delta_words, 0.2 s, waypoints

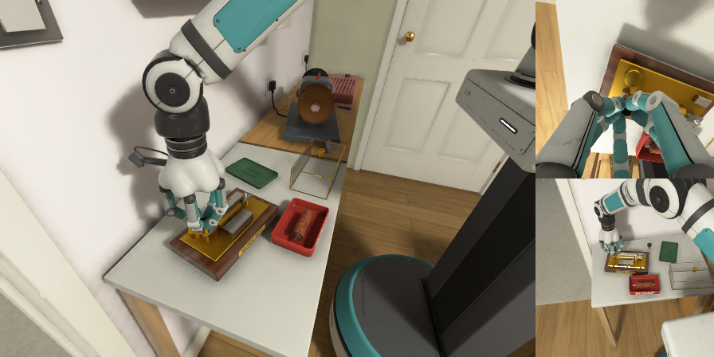R -121 344 342, 0 100 0, 92 0 40, 14, tips 0 -11 145, 13 -3 145, 9 15 145, -15 7 146, -11 -5 144. Camera 443, 1 59 81, 100 -2 0

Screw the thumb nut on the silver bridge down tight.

R right 1 down 3 tipaway 0 open 10t500488501i509496501m505504501r500510500l489498502
